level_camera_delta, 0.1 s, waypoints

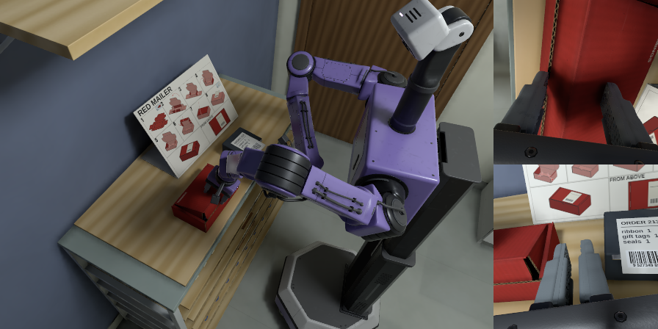R 42 918 793, -85 32 42, 44 -3 90, 13. L -86 959 661, -29 94 15, -82 -33 46, 56. Base. Camera 1927, 2 77 64, 100 -2 0

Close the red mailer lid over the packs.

R498501498500501500500 L504507498486501472499 B500500500
